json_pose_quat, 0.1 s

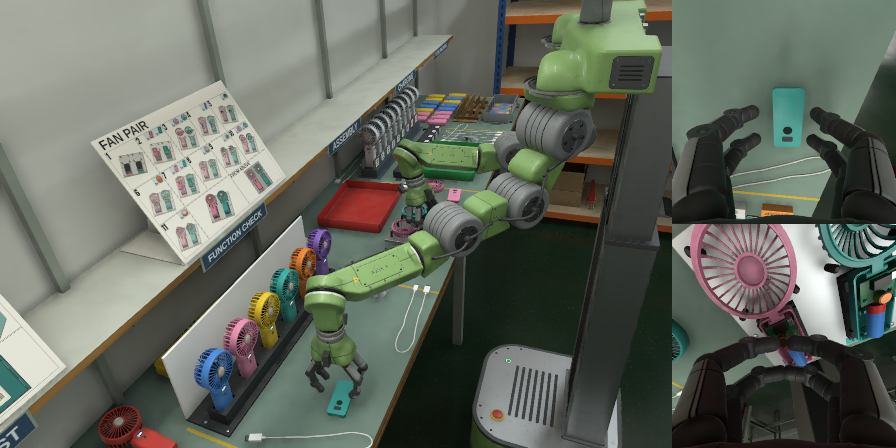R 424 -42 58, -23 1 -97, -43 -90 9, 6, tips 18 -11 131, 18 11 131, -18 6 131, -18 -6 131. L 443 629 45, 0 0 -100, -99 -11 0, 56, tips 18 36 146, 18 -36 147, -18 -36 147, -18 36 147. Base. Camera 54 1283 913, 40 -76 -51, -91 -41 -10
{"right": {"position": [0.424, -0.042, 0.058], "rotation": [0.020, 0.967, -0.224, -0.117], "gripper": 0.006, "thumb": [0.018, -0.011, 0.131], "index": [0.018, 0.011, 0.131], "middle": [-0.018, 0.006, 0.131], "ring": [-0.018, -0.006, 0.131]}, "left": {"position": [0.443, 0.629, 0.045], "rotation": [0.001, -0.744, 0.668, 0.001], "gripper": 0.056, "thumb": [0.018, 0.036, 0.146], "index": [0.018, -0.036, 0.147], "middle": [-0.018, -0.036, 0.147], "ring": [-0.018, 0.036, 0.147]}, "base": [0.000, 0.000, 0.000]}

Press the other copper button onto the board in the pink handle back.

{"right": {"position": [0.423, -0.039, 0.057], "rotation": [0.013, 0.946, -0.317, -0.070], "gripper": 0.000, "thumb": [0.018, -0.008, 0.129], "index": [0.018, 0.004, 0.127], "middle": [-0.018, -0.001, 0.127], "ring": [-0.018, 0.001, 0.127]}, "left": {"thumb": [0.018, 0.036, 0.147]}}
